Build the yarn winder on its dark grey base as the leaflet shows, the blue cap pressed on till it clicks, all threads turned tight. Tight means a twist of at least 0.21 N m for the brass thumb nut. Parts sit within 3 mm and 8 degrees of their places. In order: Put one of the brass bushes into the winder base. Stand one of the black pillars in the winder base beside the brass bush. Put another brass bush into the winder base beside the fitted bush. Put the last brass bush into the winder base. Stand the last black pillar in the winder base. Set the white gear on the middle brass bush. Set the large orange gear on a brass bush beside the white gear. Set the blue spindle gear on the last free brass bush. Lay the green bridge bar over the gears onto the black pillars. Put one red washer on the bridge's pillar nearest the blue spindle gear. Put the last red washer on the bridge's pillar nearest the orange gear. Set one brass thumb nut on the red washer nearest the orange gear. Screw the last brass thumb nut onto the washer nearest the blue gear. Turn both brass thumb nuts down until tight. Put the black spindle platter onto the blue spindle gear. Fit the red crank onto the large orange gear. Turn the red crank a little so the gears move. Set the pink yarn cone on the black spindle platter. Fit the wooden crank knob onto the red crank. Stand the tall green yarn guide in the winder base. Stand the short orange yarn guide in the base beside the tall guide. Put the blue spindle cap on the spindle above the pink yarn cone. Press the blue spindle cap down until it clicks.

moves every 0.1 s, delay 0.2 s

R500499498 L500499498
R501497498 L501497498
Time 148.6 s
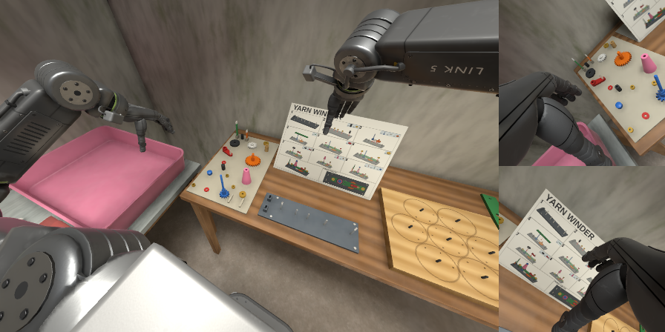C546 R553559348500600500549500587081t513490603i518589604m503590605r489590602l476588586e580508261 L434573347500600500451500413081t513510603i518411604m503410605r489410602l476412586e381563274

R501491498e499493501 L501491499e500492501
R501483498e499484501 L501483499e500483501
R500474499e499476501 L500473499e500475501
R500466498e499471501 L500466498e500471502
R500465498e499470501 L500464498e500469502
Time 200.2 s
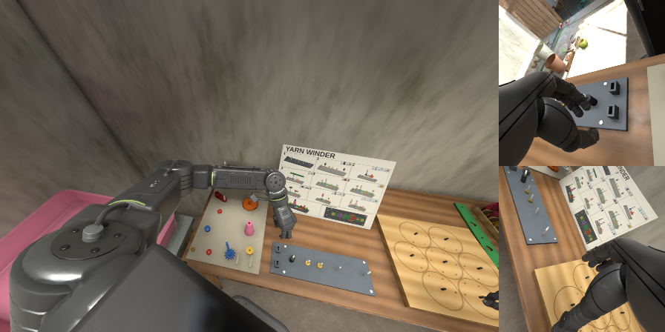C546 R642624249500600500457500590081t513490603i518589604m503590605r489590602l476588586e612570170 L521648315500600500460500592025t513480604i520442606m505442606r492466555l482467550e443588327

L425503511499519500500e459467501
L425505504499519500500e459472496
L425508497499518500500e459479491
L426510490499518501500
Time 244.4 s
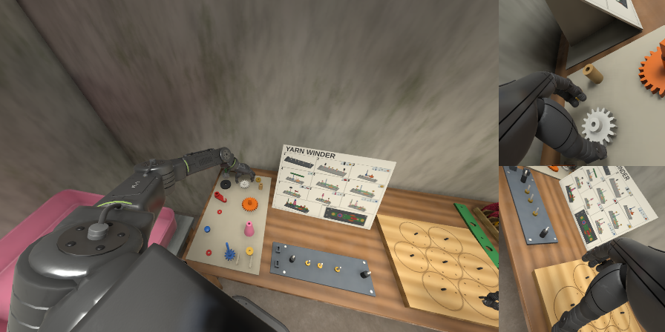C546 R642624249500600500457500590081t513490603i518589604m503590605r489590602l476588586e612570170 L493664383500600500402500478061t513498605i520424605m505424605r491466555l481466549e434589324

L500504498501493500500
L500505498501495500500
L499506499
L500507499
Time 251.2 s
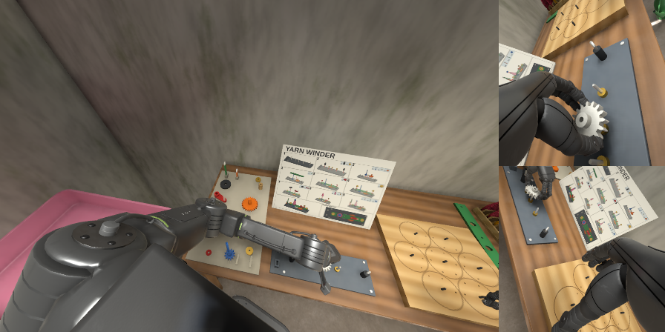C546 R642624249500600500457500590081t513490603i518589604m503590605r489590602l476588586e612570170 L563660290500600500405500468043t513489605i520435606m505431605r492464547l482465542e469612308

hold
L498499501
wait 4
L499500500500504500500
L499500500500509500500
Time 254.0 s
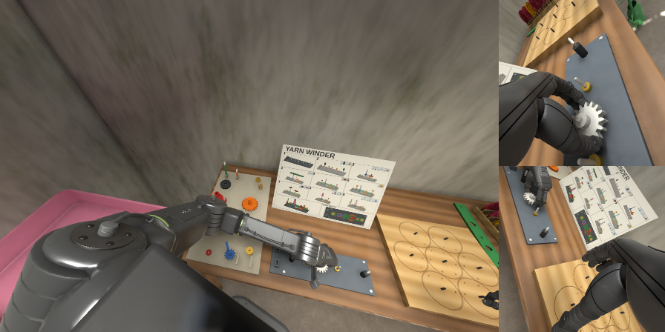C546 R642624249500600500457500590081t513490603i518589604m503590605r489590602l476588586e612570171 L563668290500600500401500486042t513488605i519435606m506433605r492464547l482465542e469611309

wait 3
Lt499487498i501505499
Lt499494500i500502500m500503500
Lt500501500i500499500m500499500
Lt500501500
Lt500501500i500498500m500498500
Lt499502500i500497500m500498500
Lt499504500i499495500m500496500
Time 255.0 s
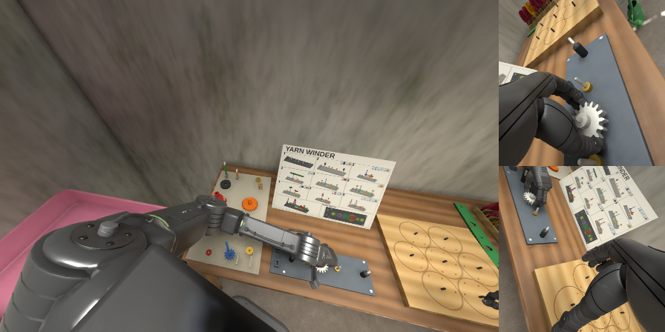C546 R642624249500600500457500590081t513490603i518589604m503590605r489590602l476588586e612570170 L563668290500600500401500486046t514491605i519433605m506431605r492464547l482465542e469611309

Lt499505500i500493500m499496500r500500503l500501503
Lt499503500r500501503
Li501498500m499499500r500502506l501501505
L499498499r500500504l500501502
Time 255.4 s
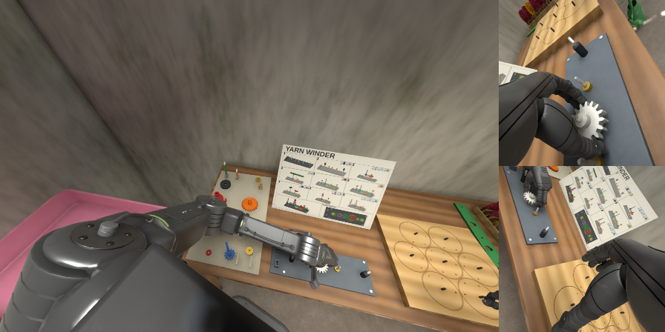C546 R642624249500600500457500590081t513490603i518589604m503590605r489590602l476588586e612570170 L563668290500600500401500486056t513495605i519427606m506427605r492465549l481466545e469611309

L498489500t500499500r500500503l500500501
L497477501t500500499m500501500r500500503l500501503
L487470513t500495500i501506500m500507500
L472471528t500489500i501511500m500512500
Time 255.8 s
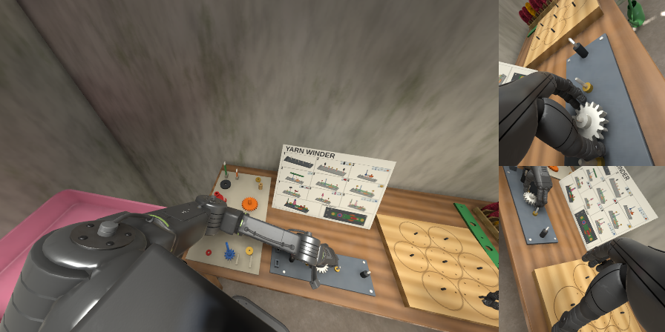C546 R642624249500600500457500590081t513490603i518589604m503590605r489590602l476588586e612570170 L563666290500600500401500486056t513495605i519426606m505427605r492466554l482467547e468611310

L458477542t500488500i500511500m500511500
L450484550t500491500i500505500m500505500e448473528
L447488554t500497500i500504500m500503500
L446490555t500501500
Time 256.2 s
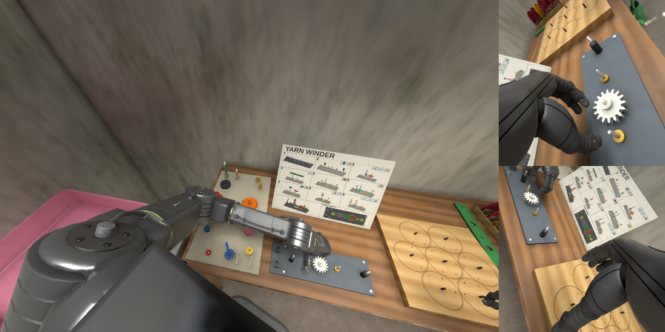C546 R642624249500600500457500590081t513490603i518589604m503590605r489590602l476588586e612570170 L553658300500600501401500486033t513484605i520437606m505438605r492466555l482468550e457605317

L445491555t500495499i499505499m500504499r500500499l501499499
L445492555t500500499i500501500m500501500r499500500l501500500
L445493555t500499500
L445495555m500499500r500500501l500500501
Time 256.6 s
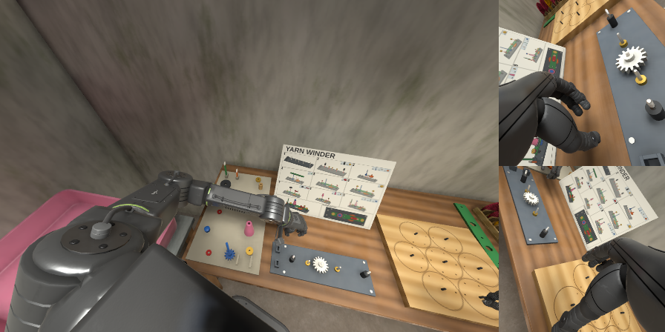C546 R642624249500600500457500590081t513490603i518589604m503590605r489590602l476588586e612570170 L537655317500600501401500486027t513481604i520441605m505441605r492466555l482467549e440596322

L445496556m500499500
L445497555
L445498556500500500500
L445499555
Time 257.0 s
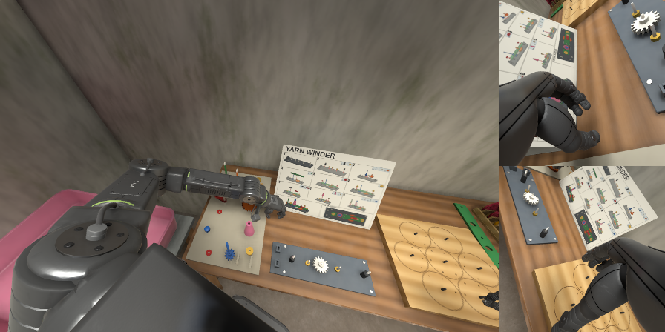C546 R642624249500600500457500590081t513490603i518589604m503590605r489590602l476588586e612570170 L520654335500600500401500486029t513482604i520440606m505440605r492466556l482467550e427586324

L450501550
L458503542
L471504529
L484503516500500500500e498497500
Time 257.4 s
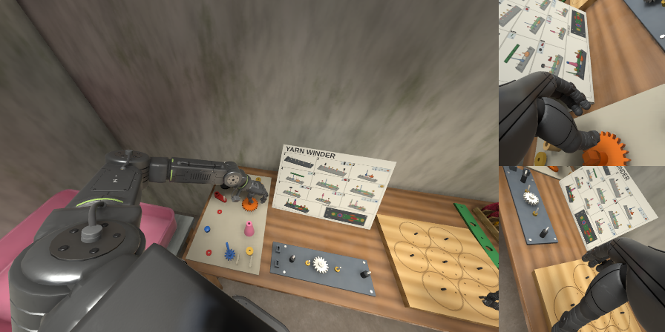C546 R643624249500600500457500590081t513490603i518589604m503590605r489590602l476588586e612570170 L504654351500600500401500486029t513482604i520440606m505440605r492466556l482467550e419579322

Le500497501
L497500501
hold
hold
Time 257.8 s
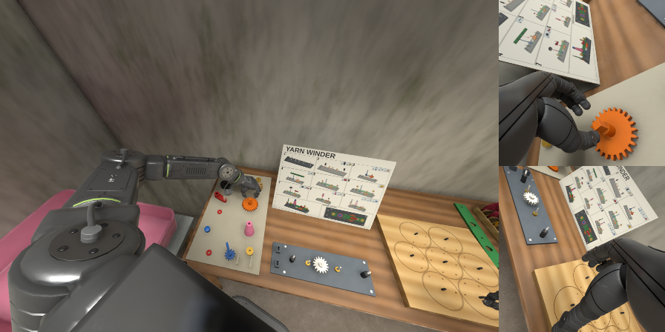C546 R642624249500600500457500590081t513490603i518589604m503590605r489590602l476588586e612570170 L501655355500600500401500486029t513482604i520440606m505440605r492466556l482467550e419578322

hold
hold
hold
L500500499
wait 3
L499505497
L499511496
L499520496
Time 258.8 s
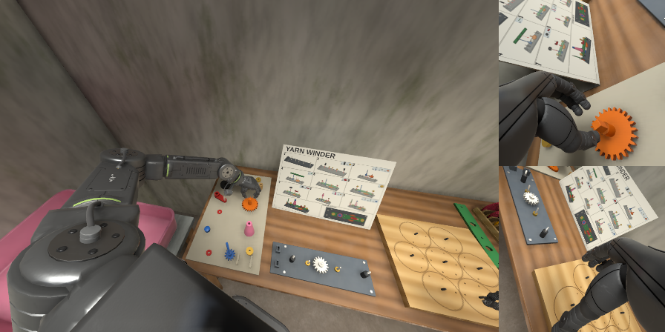C546 R642624249500600500457500590081t513490603i518589604m503590605r489590602l476588586e612570170 L501655355500600500401500486029t513482604i520440606m505440605r492466556l482467550e419578322

L499527497
L499528498
L499525499
L499517499
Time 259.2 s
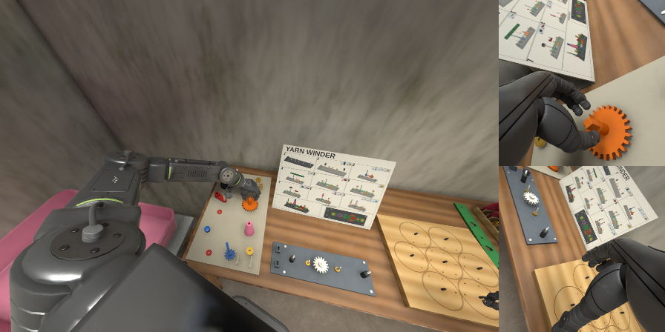C546 R642624249500600500457500590081t513490603i518589604m503590605r489590602l476588586e612570170 L501662354500600500401500486029t513482604i520440606m505440605r492466556l482467550e421582322

hold
hold
Lt500497500i500504500m500503500
Lt500495500i500506500m500505500
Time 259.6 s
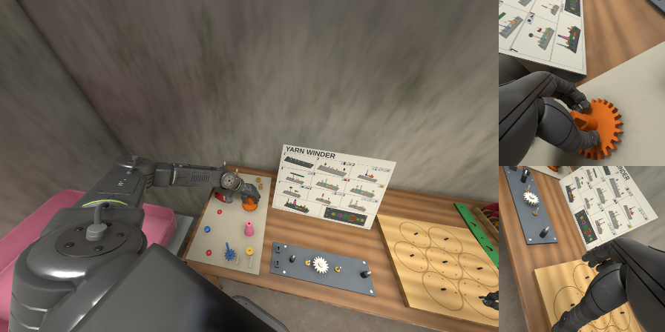C546 R642624249500600500457500590081t513490603i518589604m503590605r489590602l476588586e612570170 L500667354500600500401500486029t513482604i520440606m505440605r492466556l482467550e422584322

Lt500495500i500506500m500505500
Lt500496500i500506500m500505500
Lt500496500i500506500m500505500
Lt500496500i500506500m500505500
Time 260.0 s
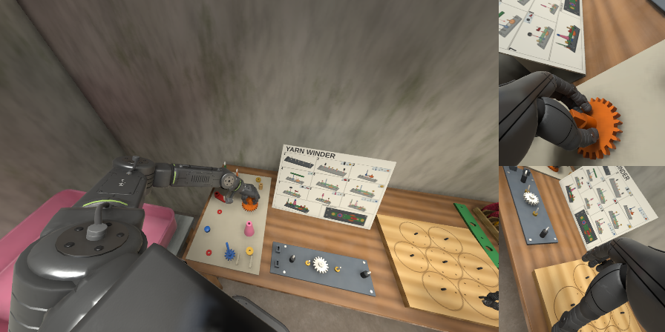C546 R642624249500600500457500590081t513490603i518589604m503590605r489590602l476588586e612570170 L500667354500600500401500486019t513477604i520446606m505445605r492466556l482467550e422584322

Lt500496500i500507500m500505500
Lt500501500i500507500m500500499
Lt500495499i499503499m500502499r500500499
Lt501489497i498503498m500505498r500500498l500500498
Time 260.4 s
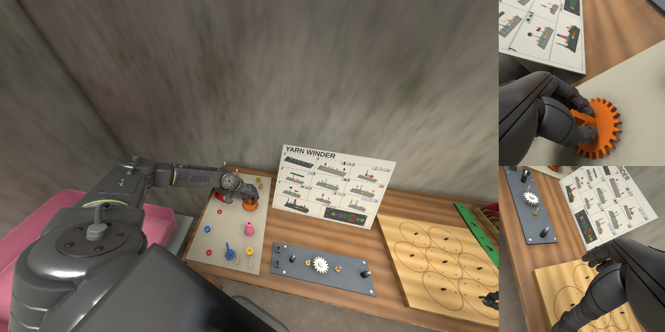C546 R642624249500600500457500590081t513490603i518589604m503590605r489590602l476588586e612570170 L500667354500600500401500486012t513475605i521453606m505449606r492466556l482467550e422584322

Lt501487496i498503497r500500497
Ll501500498
Lm499505498r500500498l501500498
Li499504498r500500498
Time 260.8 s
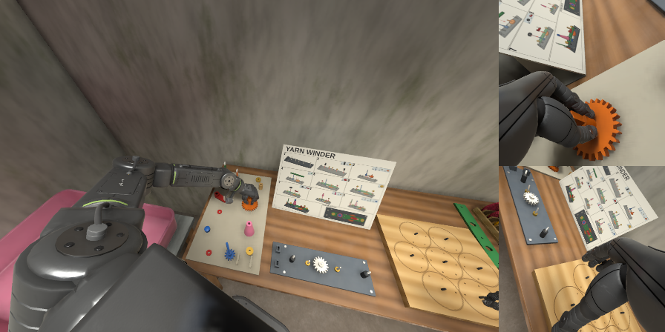C546 R642624249500600500457500590081t513490603i518589604m503590605r489590602l476588586e612570170 L500667354500600500401500486010t513474604i520454606m506449606r492466554l482467549e422584322

Lt501490497r500500498l500500498
hold
Lm500507497r500500498l500500498
L501498499t500489497i499505498r500500498
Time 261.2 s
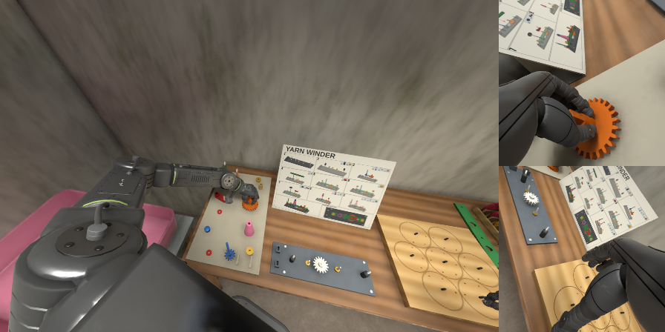C546 R642624249500600500457500590081t513490603i518589604m503590605r489590602l476588586e612570170 L500667354500600500401500486010t513473604i520453605m505449606r492466551l482467546e422584322

L507493493500501500500r500500498l500499498
L517486485500503500500r500499498
L530481472500505500500t500488496
L542477462500507500500l500499499
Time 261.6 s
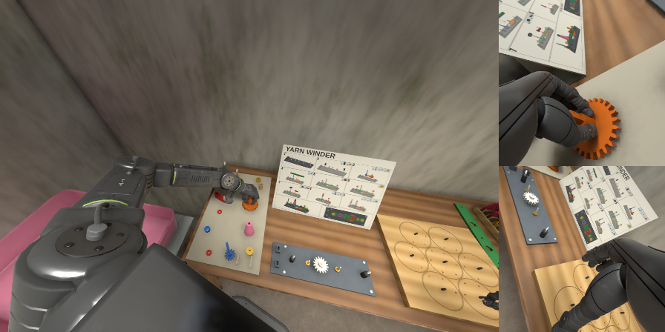C546 R643624249500600500457500590081t513490603i518589604m503590605r489590602l476588586e612570170 L502666353500600500401500487010t513473604i520454605m505449605r492466549l482467544e422584322

L550476455500509500500t501487496i499505498m500507497r499499499e522500510
L553477453500509500500t501486495i499506498m500508496e527504510
L555479451500510499500e533506510
L555480451500509499500r500499499
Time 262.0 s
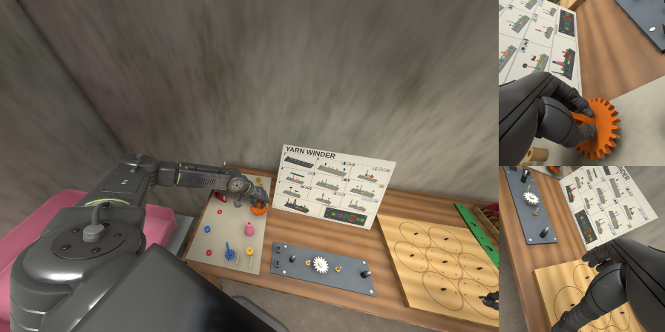C546 R642624249500600500457500590081t513490603i518589604m503590605r489590602l476588586e612570170 L514660342500600500400500494010t513473604i520454605m505449605r492465548l482465543e428584325

L555482450500510499500
L555484450500510500500
L555487450500510500500
L556490450500509500500
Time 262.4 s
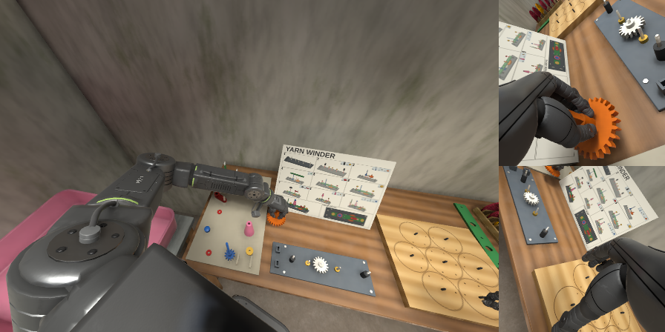C546 R642624249500600500457500590081t513490603i518589604m503590605r489590602l476588586e612570170 L531654327500600500400500505009t513473604i520454605m505449605r491464547l482465543e440587327

L556493449500509499500
L556496449499509499500e560513494
L556499449499509499500e562511490
L556502449500509499500
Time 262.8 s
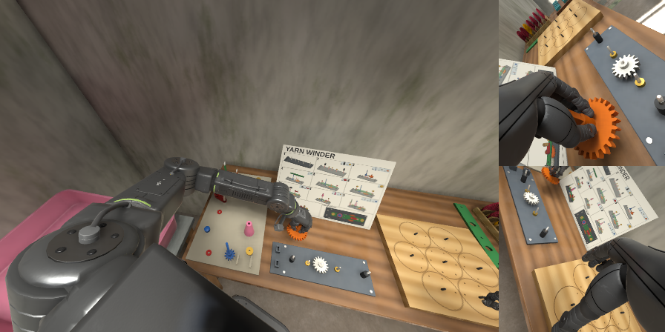C546 R642624249500600500457500590081t513490603i518589604m503590605r489590602l476588586e612570170 L549651311500600500401500515009t513473604i520454605m505449605r491464547l482465543e457592326

L556503449500510499500
L554505451500510499500
L544511460500508500500
L532516471
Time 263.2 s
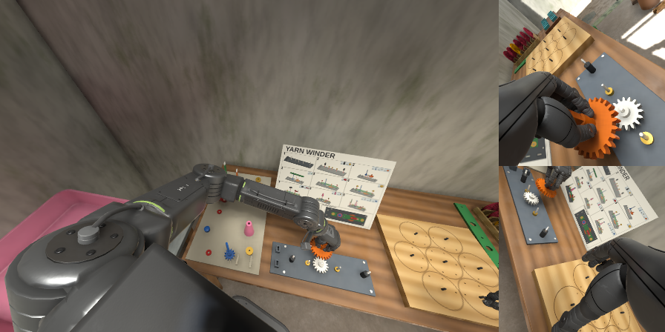C546 R642624249500600500457500590081t513490603i518589604m503590605r489590602l476588586e612570170 L567652296500600500403500525009t513473604i520454605m505449605r491464547l482465543e476595321

L517515483
L507510491500501499500
L501504497
hold
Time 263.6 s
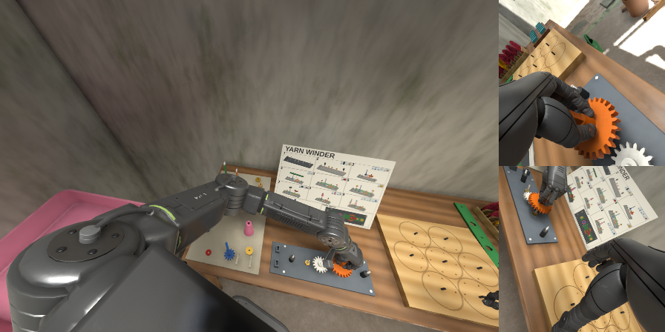C546 R642624249500600500457500590081t513490603i518589604m503590605r489590602l476588586e612570170 L577656287499600499405499530009t513473604i520454605m505449605r491464547l482465543e485597315

hold
hold
L498500499502500499500t500487496m500509496
L497501499504500497500
L496503498505500496500
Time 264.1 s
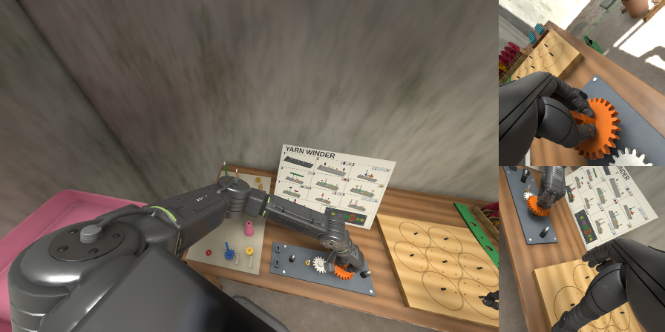C546 R642624249500600500457500590081t513490603i518589604m503590605r489590602l476588586e612570170 L578657287500600499405500531009t513473604i520454605m505449605r491464547l482465543e485598315

L497504499
L498506499
L499506500
L499507499500500499500
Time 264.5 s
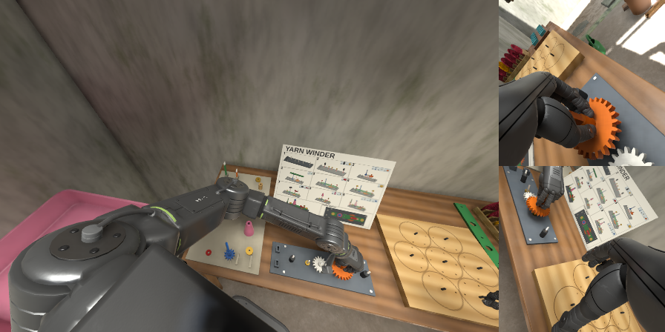C546 R642624249500600500457500590081t513490603i518589604m503590605r489590602l476588586e612570170 L577658286503600504405502531009t512473604i520454605m506449605r491464547l482465543e484599315

L499507500
L498507499
L498507500
L498507499
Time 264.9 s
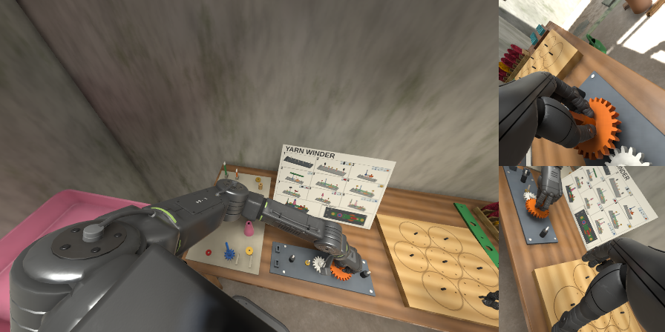C546 R642624249500600500457500590081t513490603i518589604m503590605r489590602l476588586e612570170 L577661286504600504405502531009t512473604i520454605m506449605r491464547l482465543e484600314

L499507500
L499507500i499504498
L499507500
L499506499
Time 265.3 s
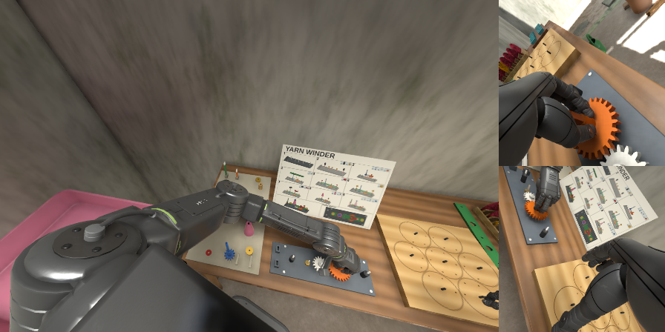C546 R642624249500600500457500590081t513490603i518589604m503590605r489590602l476588586e612570170 L577663286504600504405503531009t512473604i520454605m506449605r491464547l482465543e484601313

hold
hold
hold
Lt501489497i499503499m499507497
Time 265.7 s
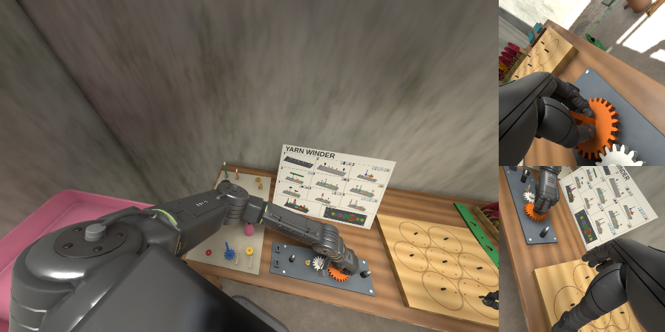C546 R642624249500600500457500590081t513490603i518589604m503590605r489590602l476588586e612570170 L577665286504600504405503531009t512473604i520454605m506449605r491464547l482465543e484602312

Lt500496499i500501500m500502499
L498500500t500501500i500499500m500499500
Lt500501500i500499500m500499500
Lt500502500i500498500m500498500
Lt500502500i500497500m500498500
Lt500505500i500492500m500495500r500501501l500500501
Li500491500l500501503
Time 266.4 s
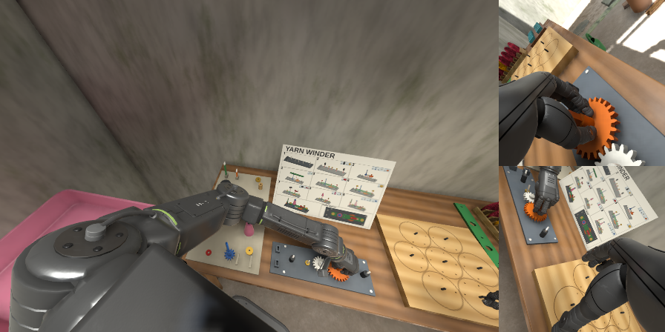C546 R642624249500600500457500590081t513490603i518589604m503590605r489590602l476588586e612570170 L577665286504600504405503531015t512476604i520451605m506446605r491464547l482465543e484602312

Lt501502500r500502505
Lr500501504l501501505
L499497499
L499487500r500500502l501501503
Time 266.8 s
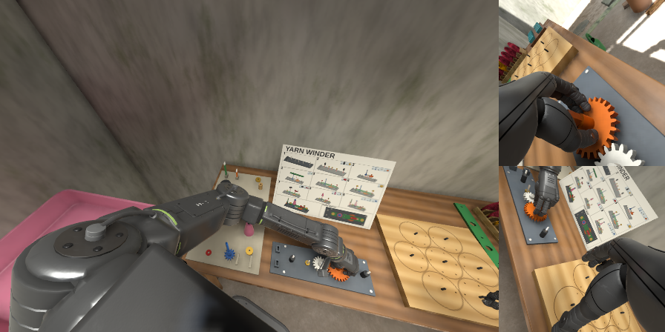C546 R642624249500600500457500590081t513490603i518589604m503590605r489590602l476588586e612570170 L577665286504600504405503531025t513479604i520443605m506442605r492466551l482466547e484602312

L498473500t500502500i500497500m500498500l500500501e500488511
L495456501r500500502l500500501e497481517
L488446501l500500501e491477522
L471451504496500502500r500500502
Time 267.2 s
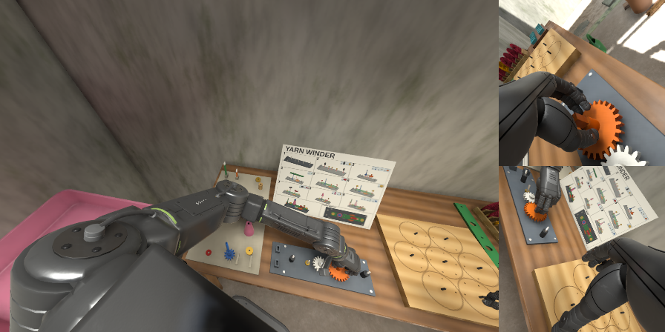C546 R642624249500600500457500590081t513490603i518589604m503590605r489590602l476588586e612570170 L577659286504600504405503531027t513480604i520440605m506440605r492466553l482467549e484599315

L452463507493500503500
L438476510490500504500
L431482511489500504500
L428486511488500505500
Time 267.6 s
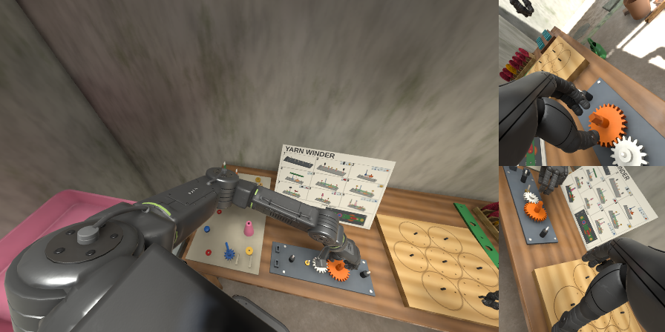C546 R642624249500600500457500590081t513490603i518589604m503590605r489590602l476588586e612570170 L566646288502600499405503530029t513481604i520440605m506440605r492466555l482467550e473594323

L427488510488500505500
L427489510488501505500
L427489511488501505500
L427490511488501505500
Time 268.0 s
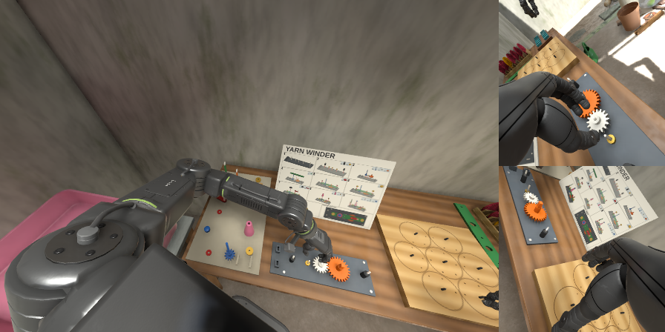C546 R642624249500600500457500590081t513490603i518589604m503590605r489590602l476588586e612570170 L544642291498599487405502530029t513481604i520440605m506440605r492466555l482467550e453590327

L427491511489500505500e433474496
L427492511489500505500
L427493511489500505500
L427494511488500504500
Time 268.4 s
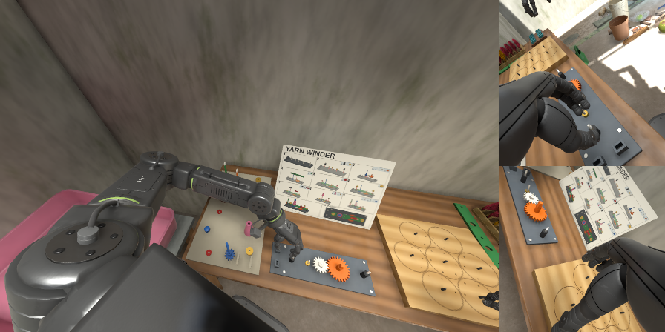C546 R642624249500600500457500590081t513490603i518589604m503590605r489590602l476588586e612570170 L522639294493597476405501530029t513481604i520440605m506440605r492466555l482467550e431583327

L427495511488500504500
L427495511488500504500
L428496511489501504500
L437499510490501504500
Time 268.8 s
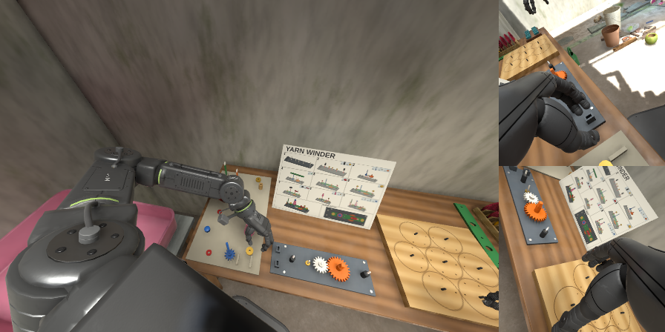C546 R643624249500600500457500590081t513490603i518589604m503590605r489590602l476588586e612570170 L500637298489593465405501530029t513481604i520440605m506440605r492466555l482467550e412575320

L449502508492500503500
L467503505
hold
hold
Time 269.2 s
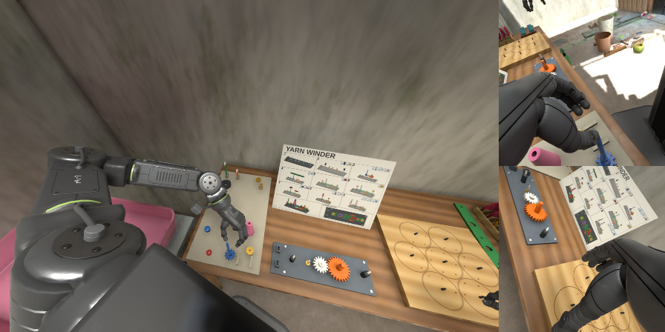C546 R643623249500600500457500590081t513490603i518589604m503590605r489590602l476588586e613570170 L483637300487589456405500530029t513481604i520440605m506440605r492466555l482467550e402568313

hold
hold
L499508498500501501500
L499517498
L500529498
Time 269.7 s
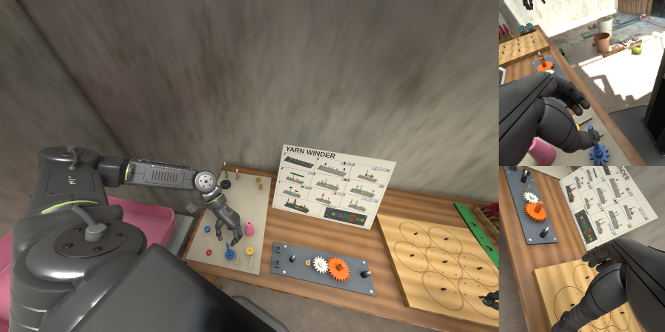C546 R643624249500600500457500590081t513490603i518589604m503590605r489590602l476588586e612570170 L481637300486588456405500530029t513481604i520440605m506440605r492466555l482467550e401568312

L499537499499500500500
L499542499
L499544499e514519506
L499545499
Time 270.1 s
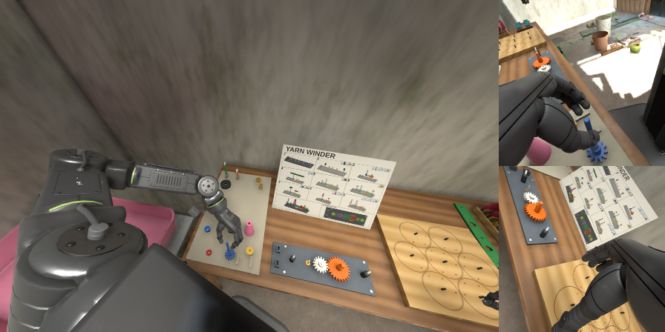C546 R643624249500600500457500590081t513490603i518589604m503590605r489590602l476588586e612570170 L481646300485588455405500531029t513481604i520440605m506440605r492466555l482467550e404573313

L499544499
L499541499
L499534499
L499523499
